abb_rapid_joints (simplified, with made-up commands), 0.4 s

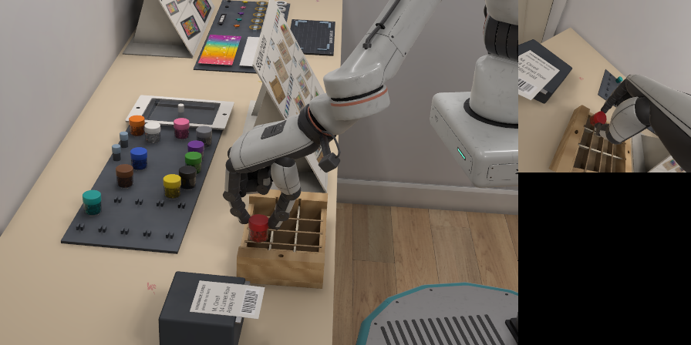R joints -44 36 88 -67 66 73, 625 353 105, -1 -15 -99, 93 -36 5, 15, tips 21 40 177, 22 90 178, 9 64 89, -14 60 79, -31 59 72. Torso joints 524. Base. Camera 801 1549 859, -13 -86 -49, -99 13 2
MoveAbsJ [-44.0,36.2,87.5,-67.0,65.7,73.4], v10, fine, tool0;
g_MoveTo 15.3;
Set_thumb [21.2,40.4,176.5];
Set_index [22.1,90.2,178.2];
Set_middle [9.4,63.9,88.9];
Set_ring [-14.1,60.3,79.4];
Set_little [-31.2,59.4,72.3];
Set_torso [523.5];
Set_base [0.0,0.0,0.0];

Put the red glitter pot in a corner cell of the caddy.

MoveAbsJ [-43.8,36.3,87.8,-66.9,65.2,73.8], v10, fine, tool0;
g_MoveTo 0.3;
Set_thumb [23.2,50.4,174.5];
Set_index [23.1,81.2,176.1];
Set_middle [9.3,63.6,89.5];
Set_ring [-14.3,60.6,79.0];
Set_little [-30.1,58.6,72.3];
Set_base [0.0,-0.1,0.0];
